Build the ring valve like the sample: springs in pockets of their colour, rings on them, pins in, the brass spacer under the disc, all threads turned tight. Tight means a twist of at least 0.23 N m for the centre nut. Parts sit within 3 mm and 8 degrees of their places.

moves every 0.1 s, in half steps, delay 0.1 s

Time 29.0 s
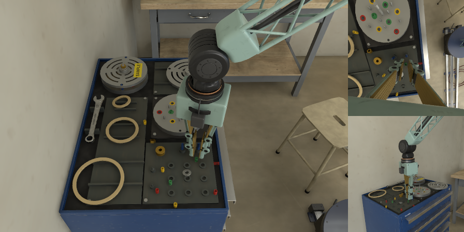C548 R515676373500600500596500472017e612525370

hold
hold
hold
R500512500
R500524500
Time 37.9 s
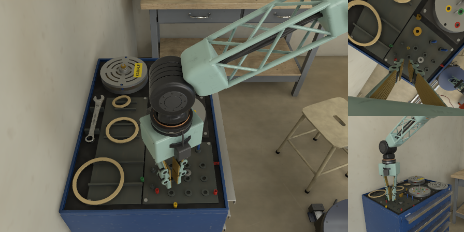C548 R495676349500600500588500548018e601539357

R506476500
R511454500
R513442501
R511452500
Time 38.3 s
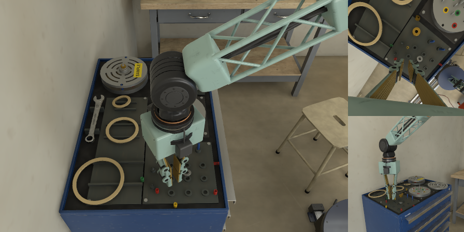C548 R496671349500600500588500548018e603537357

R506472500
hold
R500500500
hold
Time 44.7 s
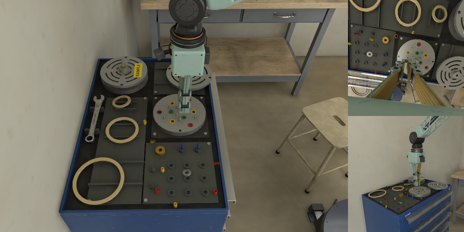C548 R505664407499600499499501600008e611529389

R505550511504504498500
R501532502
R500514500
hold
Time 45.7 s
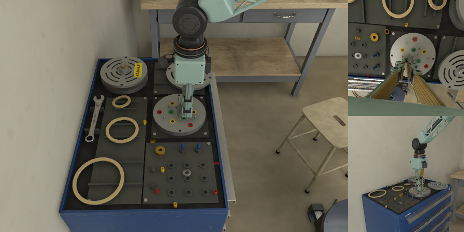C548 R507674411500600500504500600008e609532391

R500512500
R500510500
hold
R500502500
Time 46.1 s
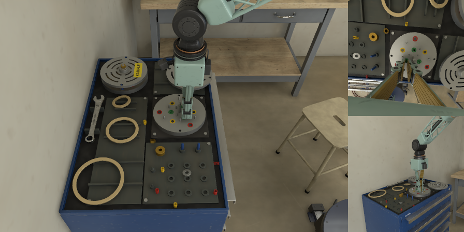C548 R507676411500600500504500600008e608533391

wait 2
R500502500
R500506500500500500510
R500506500500500500505
hold
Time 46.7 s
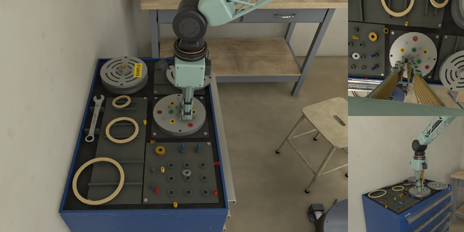C548 R507676411500600500504500600008e608533391

R500498500
hold
hold
R500496500
R500474500
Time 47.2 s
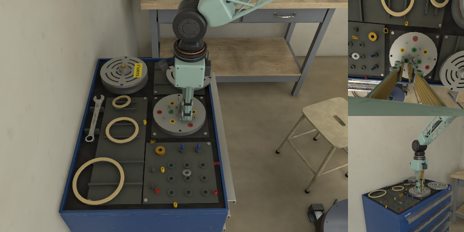C548 R507677411500600500504500600014e608533391

R500448500
R497424499
R491420499500498500503
R467426499499488498500
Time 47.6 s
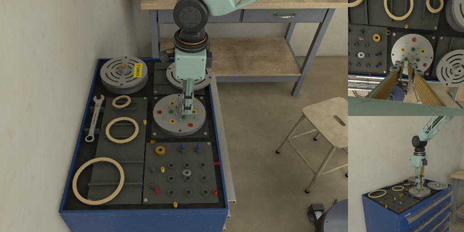C548 R507667411499600500504500600014e611529391

R439440495499478498500
R413470493499468498500
R398492490500462500500
R397508491500460500500
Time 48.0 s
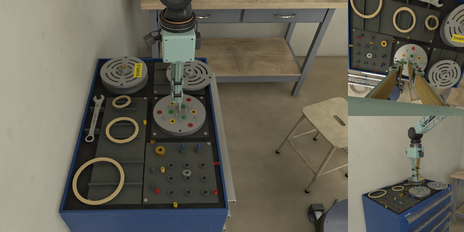C548 R496654410500600500490500599017e607534390

R403518490501460502500
R422532493502468504500
R442550496500480504500
R464568497
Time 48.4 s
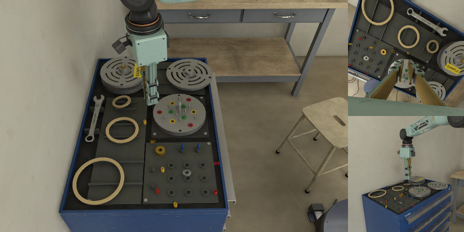C548 R477656408501600500463500593017e592558390

R484574498
R496568500501498502500
R498560501
R498542501501500502500
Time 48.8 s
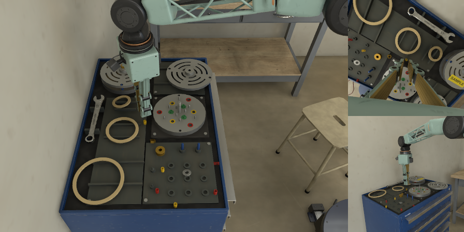C548 R473670408501600500460501591017e587568390

R500518500
hold
hold
hold
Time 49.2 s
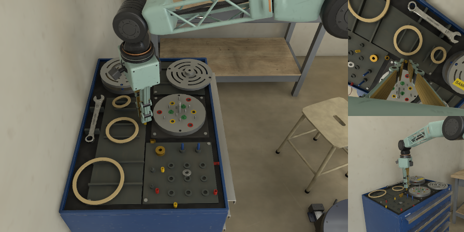C548 R472676408501600500459500591017e587569390

hold
hold
R500514500
R500526500
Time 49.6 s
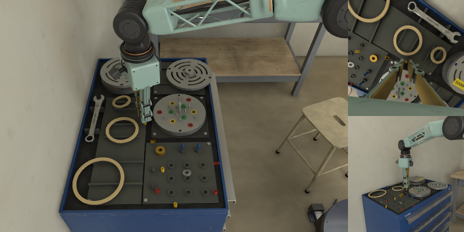C548 R472676408500600500460500591017e587569390

R500528500
R500516500
R500506500
hold
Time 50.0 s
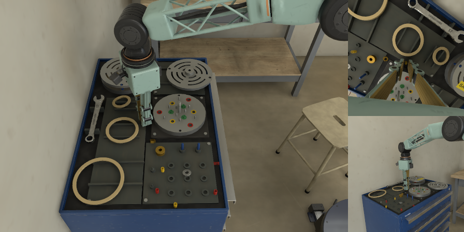C548 R472680408500600500460500591017e586570390

hold
R500500500500500500483
hold
hold
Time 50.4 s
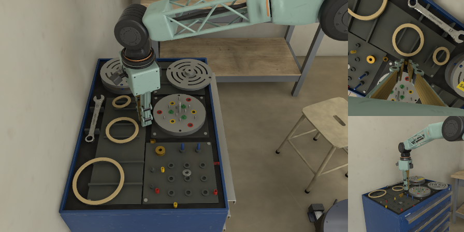C548 R472680408500600500460500591010e586570390

hold
R500496500
R504472498
R513448499
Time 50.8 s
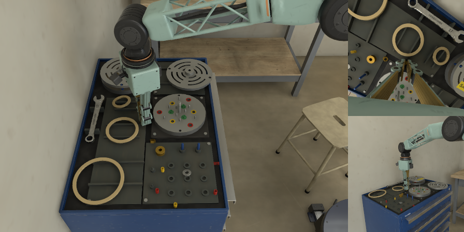C548 R472680408500600500460500591008e586570390

R540438497
R568446496
R591468495
R600490496
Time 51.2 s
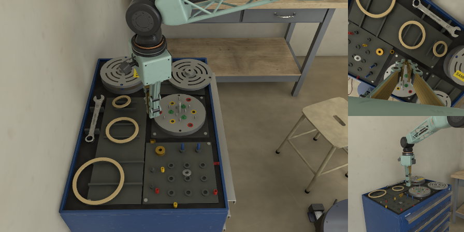C548 R482669407499600500459499591008e593555389

R576520497
R542536498498500496500
R513534499
R502518499
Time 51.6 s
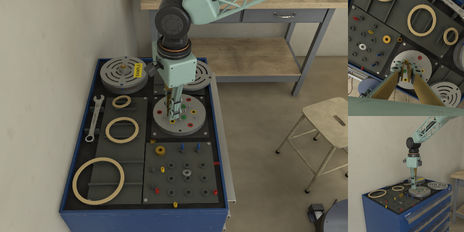C548 R496673406499600500460500591008e603539389

R500502500
hold
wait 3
R500506500
R500510500
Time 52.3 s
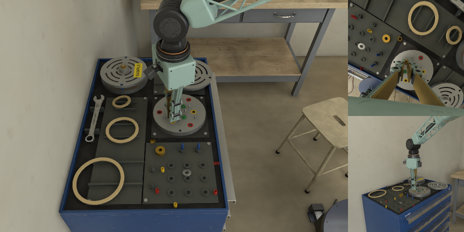C548 R496674406500600500459500591008e602540389

R498512501
R500510500
R500506500
hold
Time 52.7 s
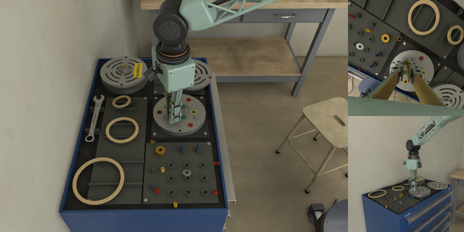C548 R496676407500600500459500591008e601542389

hold
hold
R500504500
R500506500500500500510
R500504500500500500505
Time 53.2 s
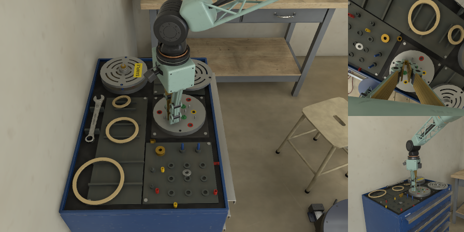C548 R496677406500600500459500591008e601542389

hold
R500500500
hold
hold
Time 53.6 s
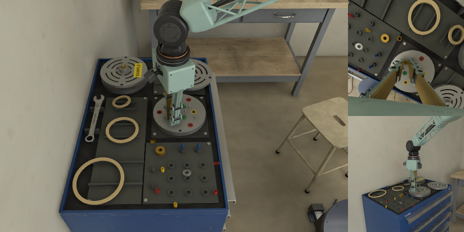C548 R496677406500600500459500591019e601542389

hold
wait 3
R500496500
R500478494
R498458484500500500503
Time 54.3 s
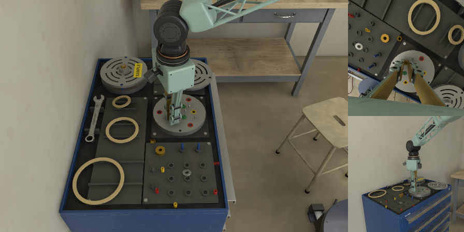C548 R496677406500600500459500591014e601542389

R493458451
R487474421500498500500
R485492400
R485498396502496499500
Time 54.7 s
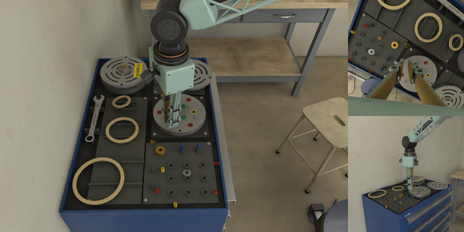C548 R494670395499600500459500591017e603539384

R484500394
R484504394499496498500
R485506400
R484512409498498501500
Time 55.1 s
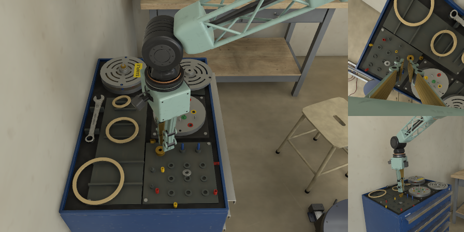C548 R491670373500600501457499590017e600540371

R491524437
R497534471
R498530494
hold
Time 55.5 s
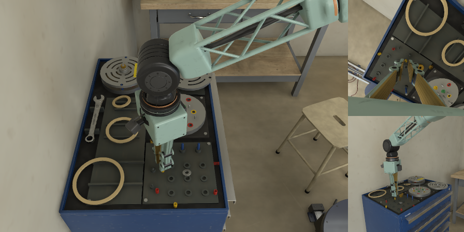C548 R489675361500600501456499590017e598544363

R500500500
hold
hold
hold
hold
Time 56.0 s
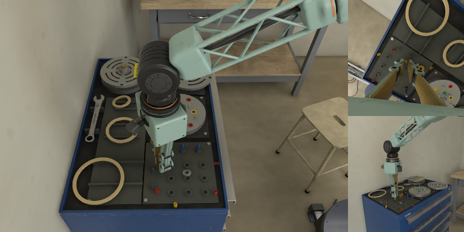C548 R489676361500600500456500590017e598545364

R500514500
R500526500
R500528500
R500514500
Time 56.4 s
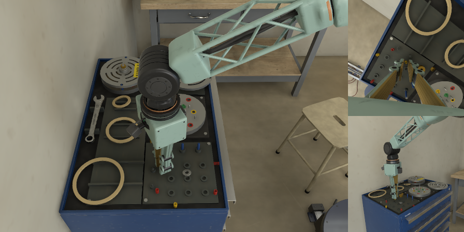C548 R489679361500600500456500590017e597546364

R499504498
hold
hold
R501500502500500500483
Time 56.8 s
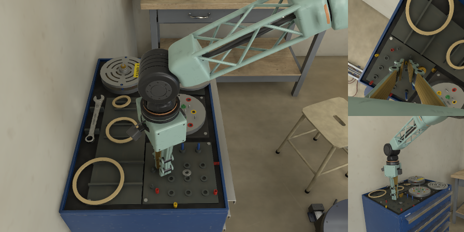C548 R489680361500600500456500590017e596547364

hold
R500500500
hold
hold
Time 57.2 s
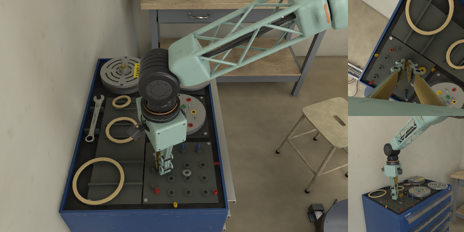C548 R489680361500600500456500590009e596547364

hold
R500486500
R501462502
R502436510
R503424523
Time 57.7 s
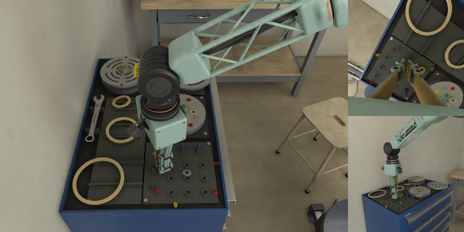C548 R489677361500600500456500590008e597545364

R506432547499498498500
R507450575499496498500
R508470598499496498500
R510488608499496498500
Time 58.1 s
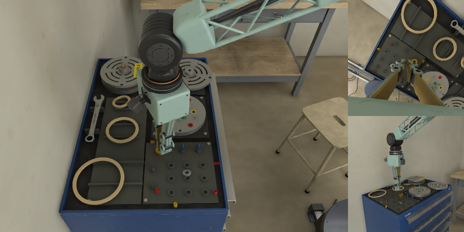C548 R490663371499600500455499589008e602539369

R511498610500496500500
R511502610502496499500
R511502610502496499500
R510500608502496499500
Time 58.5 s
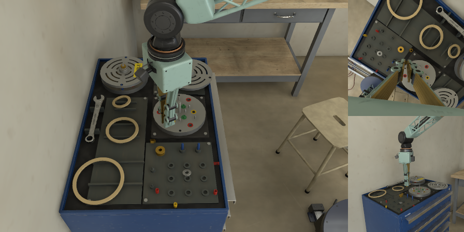C548 R492662393500600499452501588008e603538382

R511502610503496501500
R510504608503496501500
R509518596
R507536575502498499500
